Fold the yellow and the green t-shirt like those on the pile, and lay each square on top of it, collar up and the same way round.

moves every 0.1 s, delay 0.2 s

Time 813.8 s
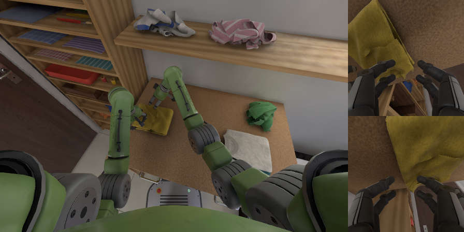C557 R469655379455588512463494407046t519469647i518531647m482531647r482469647e526616302 L448655341496599516434510426046t519531647i518469647m482469647r482531647e450620259 E500557

R493505503499498501500i500499500r500501500 L508506501499485495500t500499500i500501500m500501500r500499500
R493504503499498502500 L508506501499485495500i500501500
R494505502499498501500t500501500m500499500 L508507500498485496500m500501500r500499500
R495504502499498501500 L508507500498485496500
R495503502499498501500 L507506501498486496500
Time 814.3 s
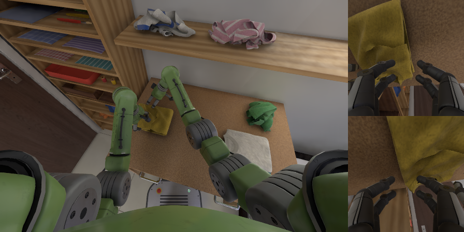C557 R465658380452588508466490406045t519469647i518531647m482531647r482469647e524614305 L452659342500599513458511410045t519530647i518469647m482470647r482530647e450618260 E500557

R497503500 L504503500499492497500
L502501499500497499500
hold
R501498499
hold
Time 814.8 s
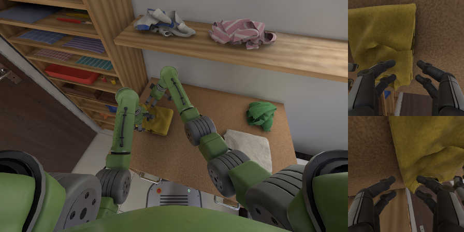C557 R463660381452587506468489406044t519470647i518530647m482530647r482470647e524613306 L455662342503599510473511404045t519530647i518470647m482470647r482530647e450618261 E500557

hold
R501506499 L500505500
R501511499 L500511499
R501514499 L501514499
R500513499 L501514499
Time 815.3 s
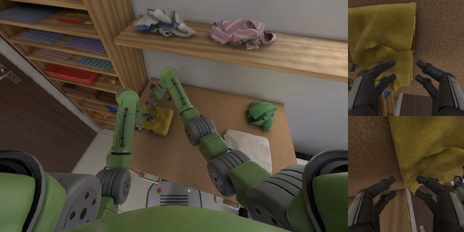C557 R463662381452587506468489406044t519470647i518530647m482530647r482470647e524613306 L454664342503599510473511404045t519530647i518470647m482470647r482530647e450619261 E500557

R500514499 L501514499
R501514499 L500514499
R501514499 L501514499
R501513498t500502500i500497500m500497500r500503500 L500513499t500497500i500503500m500503500r500497500
R500508497t500503499i500495499m500496499r500504499 L501508500t500497499i500504499m500505499r500495499
